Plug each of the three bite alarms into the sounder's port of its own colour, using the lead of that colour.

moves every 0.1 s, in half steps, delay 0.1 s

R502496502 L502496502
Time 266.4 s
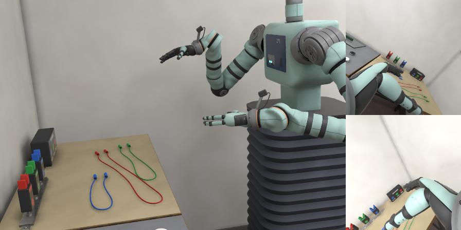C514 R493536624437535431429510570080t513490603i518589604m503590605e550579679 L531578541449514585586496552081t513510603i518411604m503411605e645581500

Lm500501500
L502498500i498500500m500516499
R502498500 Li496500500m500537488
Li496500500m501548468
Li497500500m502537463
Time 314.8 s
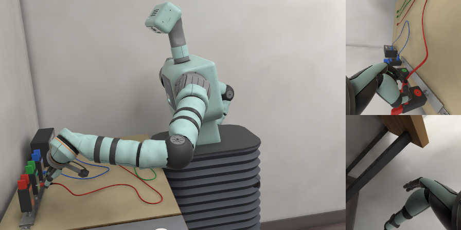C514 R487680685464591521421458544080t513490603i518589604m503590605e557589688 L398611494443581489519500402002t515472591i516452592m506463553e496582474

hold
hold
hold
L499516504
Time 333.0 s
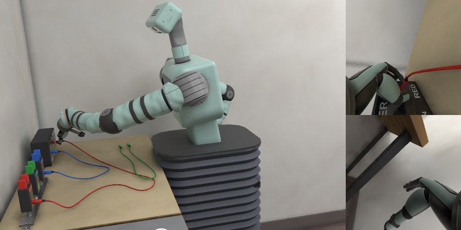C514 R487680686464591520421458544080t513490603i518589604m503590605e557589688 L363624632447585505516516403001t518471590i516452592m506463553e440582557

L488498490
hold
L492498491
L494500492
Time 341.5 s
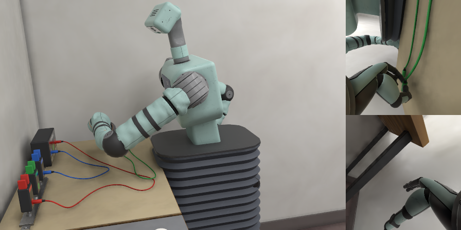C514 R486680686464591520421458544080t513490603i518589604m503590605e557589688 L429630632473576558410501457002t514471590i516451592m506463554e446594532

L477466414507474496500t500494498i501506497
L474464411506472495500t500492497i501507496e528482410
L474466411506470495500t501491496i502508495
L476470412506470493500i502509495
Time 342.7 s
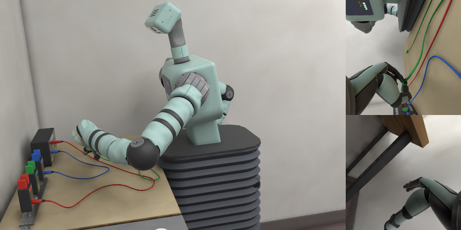C514 R487680685464591521421458544080t513490603i518589604m503590605e557589688 L410615572447574541457518411002t514472590i515452592m506463553e474586485

L473490409506468495500e544476469
L473492409506468495500t501491496i502509495
L473490409506468495500t501490496i502510495
L473490409506470495500t502490495i502510494
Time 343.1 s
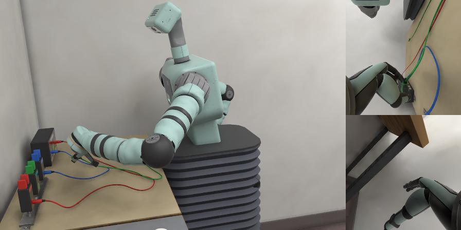C514 R487680685464591521421458544080t513490603i518589604m503590605e557589688 L404613551441575531481524405002t514472590i515452592m506463553e485582478

L471490408506470495500
L472492412506470495500
L477492422504472495500e518484489
L481492436503476497500e511482491
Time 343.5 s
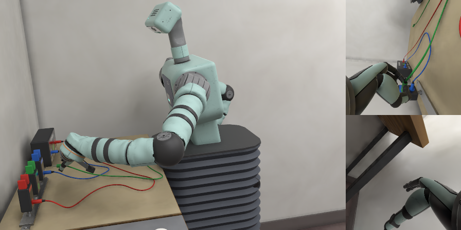C514 R487680685464591521421458544080t513490603i518589604m503590605e557589688 L397612530438576520504529404002t515472591i516452592m506463553e491580475

L485492452502482499500i502509495
L491492468502488499500t500494497i501506496
L496496484500494500500t500495498i500505497
Lt500496498
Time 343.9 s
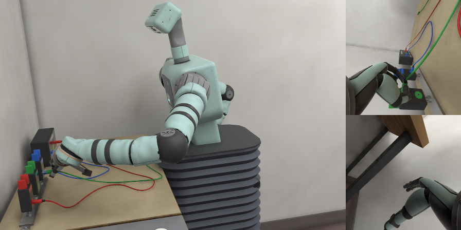C514 R487680685464591521421458544080t513490603i518589604m503590605e557589688 L393611518438577514518531407002t515471590i517452592m506463553e493577473

hold
hold
hold
L501496502
L501496504
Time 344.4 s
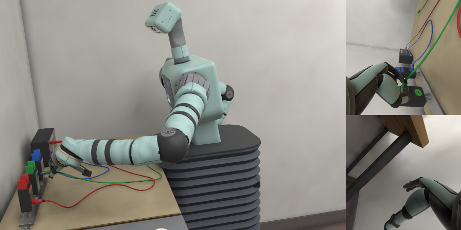C514 R487680685464591521421458544080t513490603i518589604m503590605e557589688 L393611517437577513519531407002t514472590i515452592m506463553e493577473

hold
hold
L499516510501502498500
L495538517501504496500
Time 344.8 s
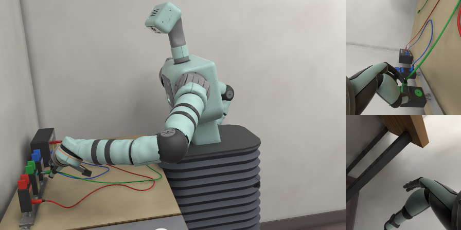C514 R487680685464591521421458544080t513490603i518589604m503590605e557589688 L393612518437577513518531407002t514472590i515452592m506463553e493577473

L492548519501504496500
L491548518499502496500
L490532512499502496500
L488512505t501494498i501506497
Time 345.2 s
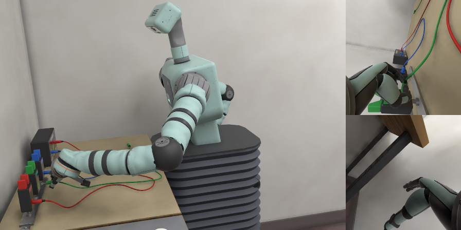C514 R487680685464591521421458544080t513490603i518589604m503590605e557589688 L391623521441579515517531406002t514472590i515452592m506463553e489584477

L489502501t501495498i501505497
L494498500
L494496500
L494496500t500495498
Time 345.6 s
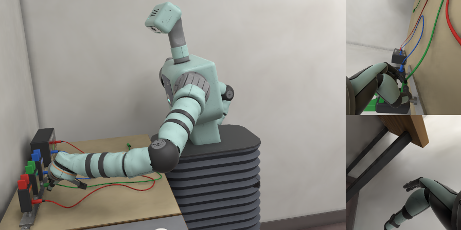C514 R487680685464591521421458544080t513490603i518589604m503590605e557589688 L389624521441579515517531406002t515472590i515452591m506463553e487586479

hold
hold
hold
Lt500492497i501507496
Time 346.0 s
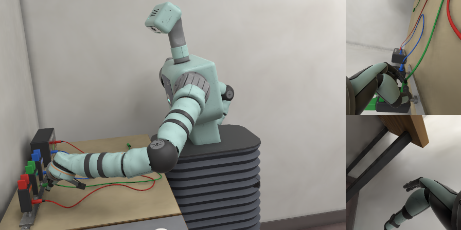C514 R487680685464591521421458544080t513490603i518589604m503590605e557589688 L388624521441579515517531406002t515472590i515452591m506463553e486586479

Lt501490495i502510494
L498496499
L494496500
L490496499
L490496497t501487494i503512493
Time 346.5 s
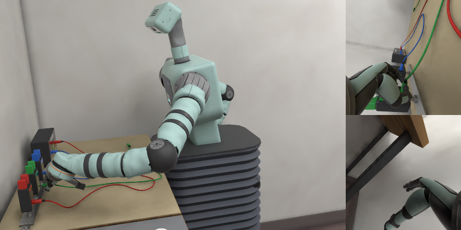C514 R487680685464591521421458544080t513490603i518589604m503590605e557589688 L387624521441579515517531406002t515472590i515452591m506463553e485586479

L490498497t501485493i503514492
L491500495t501483491i503515490
L491498495t501481489i504517489
L488496497t501480487i504519486
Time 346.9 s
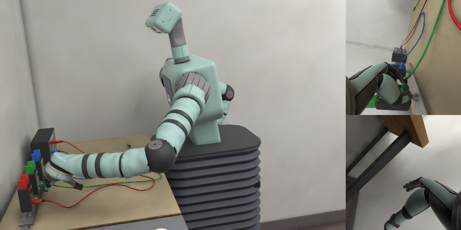C514 R487680685464591521421458544080t513490603i518589604m503590605e557589688 L386624521441579515517531406002t516471591i515452591m506463553e484586480

L488498497t501479487
L487498494i504520485
L487498496t501480487
L487496496
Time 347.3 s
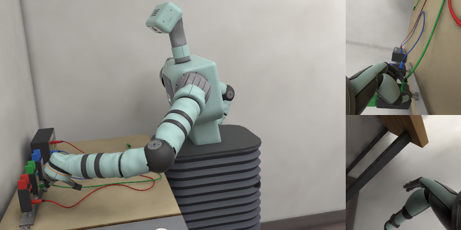C514 R487680685463591521421458544080t513490603i518589604m503590605e557589688 L385624520441579515517531406001t516470590i516451591m506463553e483587481

L488496497
hold
L498496499
L504496501
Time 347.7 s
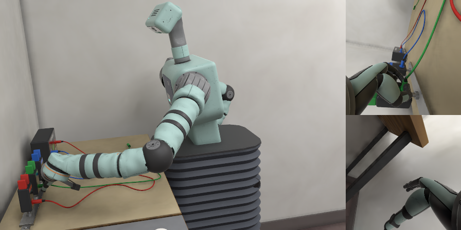C514 R487680685464591521421458544080t513490603i518589604m503590605e557589688 L384624520441579515517531406001t517470590i516451591m506463553e482587481

Le504492495
L504496501t500482488i504519486
Lt501481488i504520485
Lt501480487i504520484
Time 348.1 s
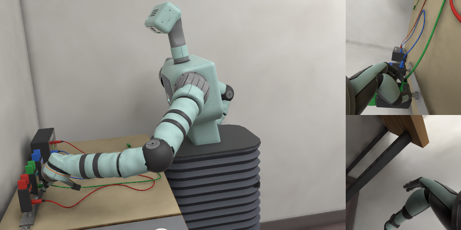C514 R486680685464591521421458544080t513490603i518589604m503590605e557589688 L385624520441579515517531406001t516470590i516451592m506463553e483586480

Lt500485491i503516489
Lt500495497i501506497
Lt500501500i500499500
Lt500502500
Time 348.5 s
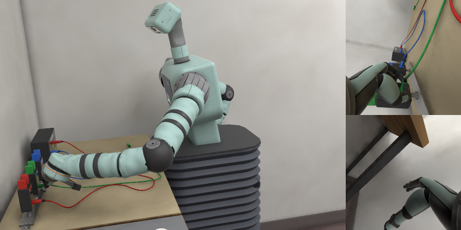C514 R487680685464591521421458544080t513490603i518589604m503590605e557589688 L385624520441579515517531406001t515471590i516451592m506463553e483586480

Lt500502500i500498500
Lt500502500i500498500
Lt500506500i499494499m500500501
Lt499506500i499494499m500501505
L501496502t499504500m500502506
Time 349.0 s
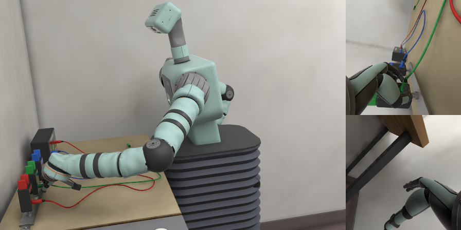C514 R487680685464591521421458544080t513490603i518589604m503590605e557589688 L385624520441579515517531406006t515474591i515448592m506463553e483586480

Li499498500m500501506
Lm500500505
hold
hold
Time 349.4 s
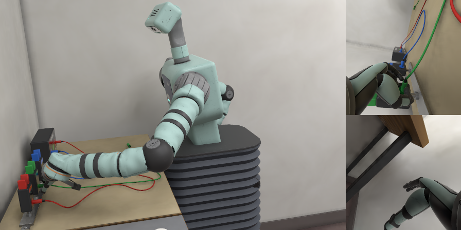C514 R487680685464591521421458544080t513490603i518589604m503590605e557589688 L385624520441579515517531406012t515478591i514443591m506464560e483586480

hold
L504494501
L515480498
L532464497
L555452506500502500500
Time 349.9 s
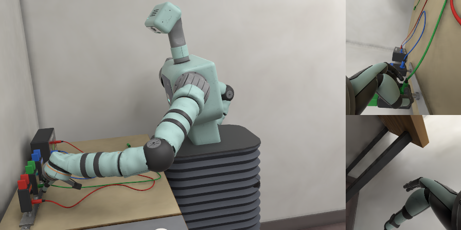C514 R487680685464591521421458544080t513490603i518589604m503590605e557589688 L386623520441579515517531406012t514478591i514443591m506464562e484585479

L571452521500504500500
L571466550499514504500
L561484576496526505500e515488492
L548496591494532505500e491500502
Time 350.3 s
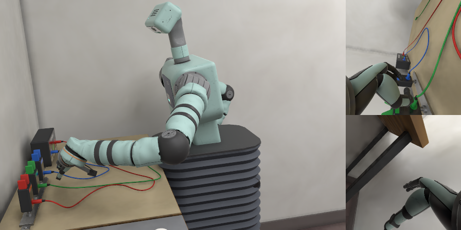C514 R487680685464591521421458544080t513490603i518589604m503590605e557589688 L399614525440579517512530405012t514478591i514443591m506464562e495578473

L540504597494534505500e478514510
L540506599496536507500e471520514
L540506597496536507500
L540504597494536507500
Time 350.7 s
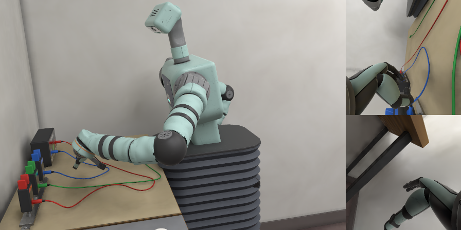C514 R487680685464591521421458544080t513490603i518589604m503590605e557589688 L409615546442577528487526404012t514478591i514443591m506464562e491579475

L540502597494536507500
L540504597494534505500
L540504597494534505500
L540504597494534507500
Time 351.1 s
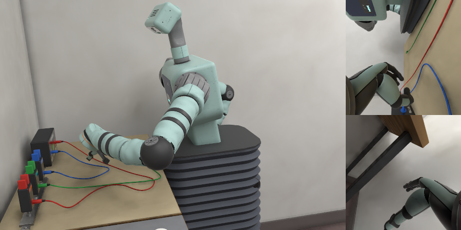C514 R487680685464591521421458544080t513490603i518589604m503590605e557589688 L418616568448576539461520410012t514478591i514443591m506464562e482584480

L540504597494534507500
L540504597494534507500
L539504595494534507500
L539504595494534507500
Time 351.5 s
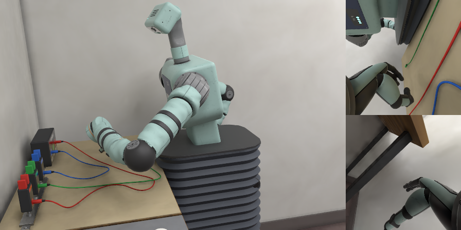C514 R487680685464591521421458544080t513490603i518589604m503590605e557589688 L427618590455575548438513422012t514478591i514443591m506464562e468589491

L540504597494534507500
L540504597494534505500
L539502593494534505500
L536502584496530507500
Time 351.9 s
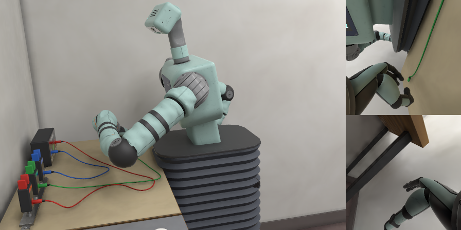C514 R487680685464591521421458544080t513490603i518589604m503590605e557589688 L437620614467576556418506444012t514478591i514443591m506464562e452592513

L531502572496524505500
L525500557497520503500
L520498545497516503500
L514498525499510504500
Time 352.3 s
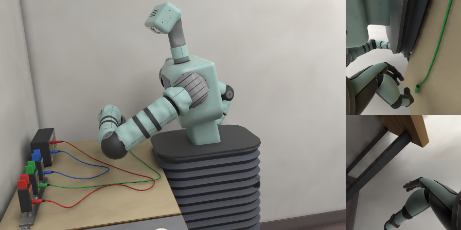C514 R487680685464591521421458544080t513490603i518589604m503590605e557589688 L443621630475577559409501460012t514478591i514443591m506464562e445592527

hold
hold
hold
hold
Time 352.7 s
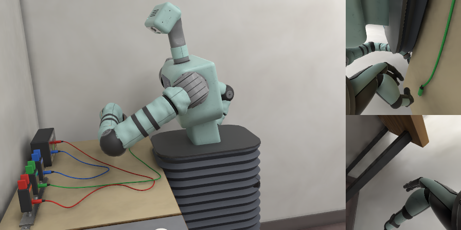C514 R487680685464591521421458544080t513490603i518589604m503590605e557589688 L444621632476577559407500462012t514478591i514443591m506464562e445592528

hold
hold
L501498496
hold
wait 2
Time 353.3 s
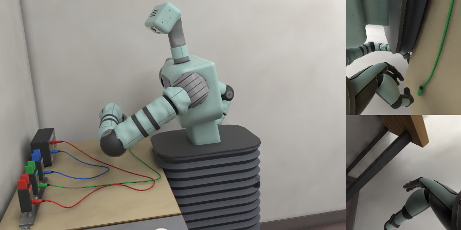C514 R487680685464591521421458544080t513490603i518589604m503590605e557589688 L444621631476577560407500462012t514478591i514443591m506464562e445592528

L497510512
L491524522
L489534530
L488538532
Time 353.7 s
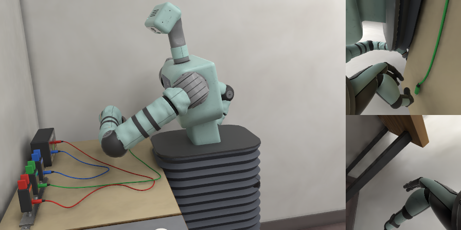C514 R487680685464591521421458544080t513490603i518589604m503590605e557589688 L442626635476577560407500462012t514478591i514443591m506464562e446593531

L491536524500498500500
L495530515t500497500i500503500
L500522508t500495500i500505500
L501516502
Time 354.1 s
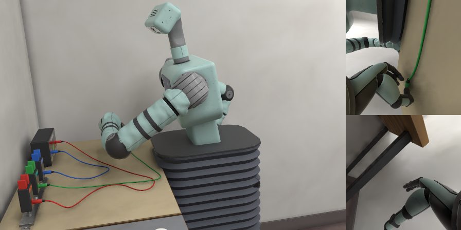C514 R487680685464591520421458544080t513490603i518589604m503590605e557589688 L440634640476577559408501462010t515477591i514444591m506464562e447598537

L502508501i501505500
Li500505500m499500501
Li501505500
Lt501498500i501505500
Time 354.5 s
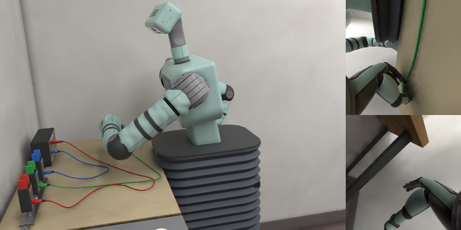C514 R487680685464591521421458544080t513490603i518589604m503590605e557589688 L441635640476577559408501462004t514473591i515449592m505464562e448599538

Lt501497500i501505500
Lt500497500
Lt500502500i500506500
Lt501498498i501504498m500500499
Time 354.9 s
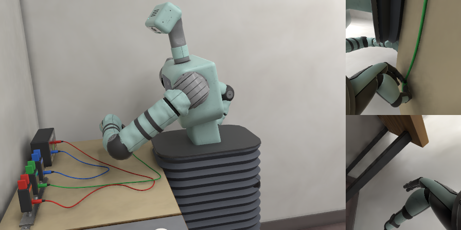C514 R487680685464591521421458544080t513490603i518589604m503590605e557589688 L441635640476577559408501462002t514472591i515450592m505464562e448599538

L496500499t501494496i501507495m500500498
L496492499t501489495i502510494m501500497
L497478497t501491496i502509495
L491466495500494500500t500493497i501506497m500500497
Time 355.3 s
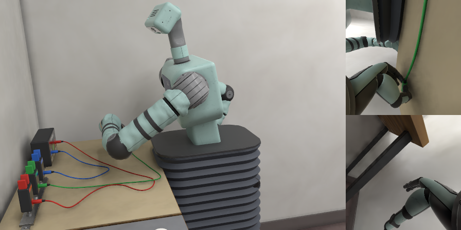C514 R486680685464591520421458544080t513490603i518589604m503590605e557589688 L440633640476577559408500462001t515472590i515451591m506464560e447598538

L479460492500486500500t501496498i501504498
L462458487500476500500m500500497
L451458483500468500500e485468475
L444458479499464498500t500496499m500500497e485466475
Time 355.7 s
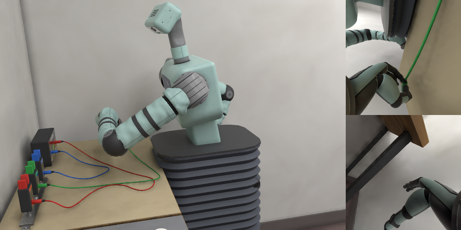C514 R487680685464591520421458544080t513490603i518589604m503590605e557589688 L433626638468577555414501449002t515472590i516451592m505464557e445594535

L442460479499464498500
L441466481500464500500
L441470481500462500500m500499498
L443476481499462498500t500496498i500505498
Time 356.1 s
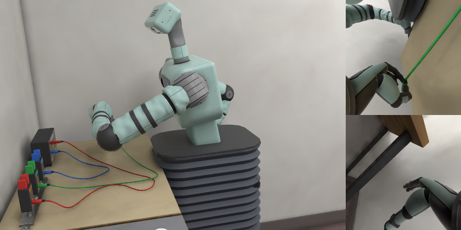C514 R487680685464591521421458544080t513490603i518589604m503590605e557589688 L419618633455578543432501427002t515472590i516451592m505464555e443588530

L443480481499464498500i500504498
L441484481500464500500m500499499
L441488481500462500500t501495498i501505498
L441488483498462499500t501494497i501506497
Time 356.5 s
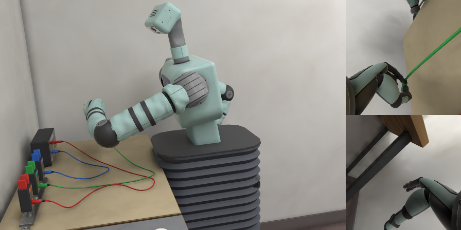C514 R487680685464591521421458544080t513490603i518589604m503590605e557589688 L405615629446579529455502411002t514472590i515451592m505462553e441584528

L441488483498462499500t501493497i501507496
L441488483498462499500t501492496i502508495
L441488481498462499500t501491496i502509495
L441488481500464500500
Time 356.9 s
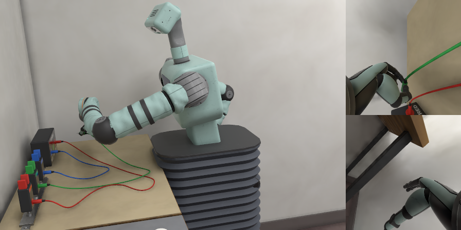C514 R487680685464591521421458544080t513490603i518589604m503590605e557589688 L391613624442581511483501402002t515472590i516452592m505462553e440581530

L441488482500464500500t501490496i501510495
L442490483498464499500t501490495
L451490483498468501500
L464490489498476501500
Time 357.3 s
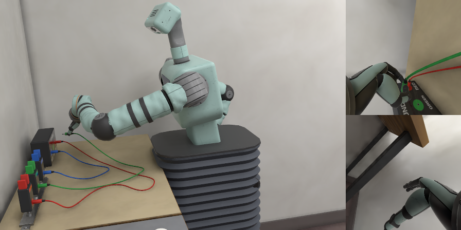C514 R487680685464591521421458544080t513490603i518589604m503590605e557589688 L378611620442581495510500400002t514472590i515452592m505462553e438580535

L476494491500484500500
L489496495t501491496i502508495
Lt501494498i501506497
Lt501495498i501505497
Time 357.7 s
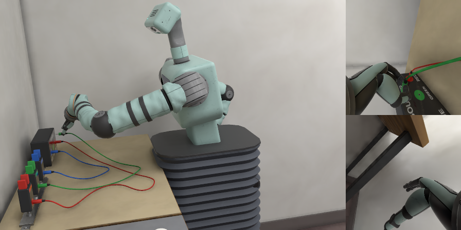C514 R487680685464591520421458544080t513490603i518589604m503590605e557589688 L373611618443581489519500402002t514472590i515452592m505462553e438579538

hold
hold
L501518496
L500542494499500498500
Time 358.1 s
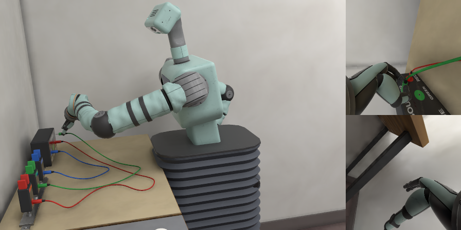C514 R487680685464591520421458544080t513490603i518589604m503590605e557589688 L373611618443581489519500402002t515472591i515452592m505462553e438579538

L498552491
L497550491501500498500
L493534494
L489514495
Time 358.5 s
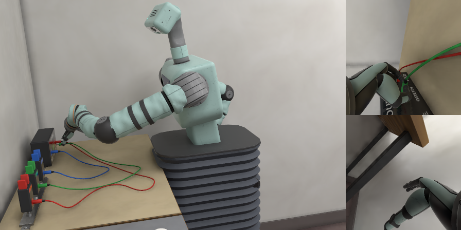C514 R487680685464591521421458544080t513490603i518589604m503590605e557589688 L372623617444582489519500402002t515472591i515452592m505462553e440584538

L491502495
L495498496
L494496498
L494496498
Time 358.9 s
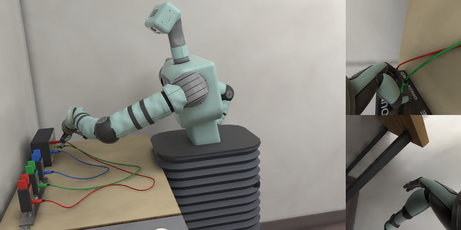C514 R487680685464591521421458544080t513490603i518589604m503590605e557589688 L370624616444582489519500402002t515472591i515452592m505462553e440584539

hold
hold
hold
hold
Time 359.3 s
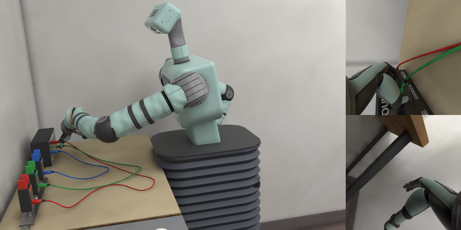C514 R487680686464591520421458544080t513490603i518589604m503590605e557589688 L369624616444582489519500402002t515472591i515452592m505462553e439584540

L501496498t500494497i501506497
Lt501491495i502509495m500500501
L497496497t501490495i502510494
L493496496t501489495
L492496493t501487494i502512493m500500499
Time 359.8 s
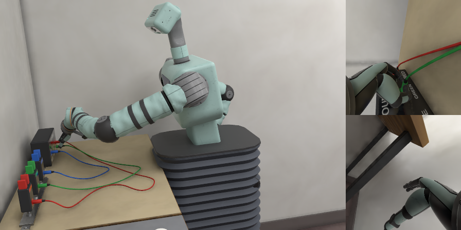C514 R487680685464591520421458544080t513490603i518589604m503590605e557589688 L369624616444582489519500402002t515471590i516452592m505462553e439583540

L492498493t501485492i503514491m500500499
L492498493t501483491i503516490
L492496493t501482489i503518488
L490498493t502480487i504519486
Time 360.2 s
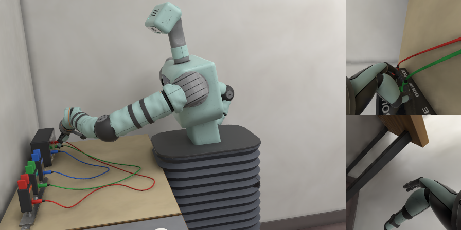C514 R487680686464591520421458544080t513490603i518589604m503590605e557589688 L367624616444582489519500402002t515471590i516451592m505462553e439583540

L488498492t502479487i504520485
L486498490
L486498490
L486498490501498498500
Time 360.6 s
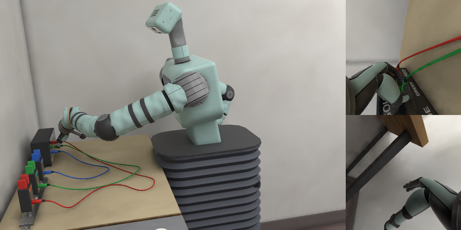C514 R487680686464591520421458544080t513490603i518589604m503590605e557589688 L366624616444582489519500402002t517471590i516451592m505462553e439582541

L486500490
L488500490
L492498491
L498498493
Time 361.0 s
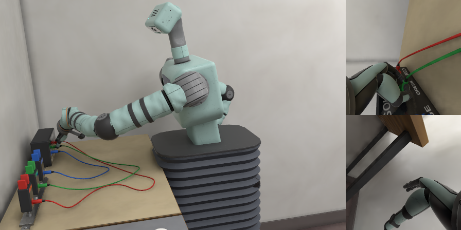C514 R487680686464591520421458544080t513490603i518589604m503590605e557589688 L365624616445583489519500402002t517471590i516451592m505462553e439582541

L503498497
hold
hold
hold
